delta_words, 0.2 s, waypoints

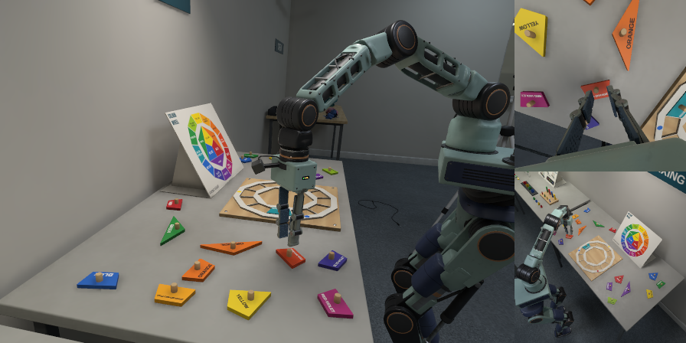R 89 363 700, 0 100 1, -48 0 88, 32. Base. Camera 427, 1 29 96, 100 -4 0

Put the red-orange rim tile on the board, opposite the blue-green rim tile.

R down 2 near 11 cw 2
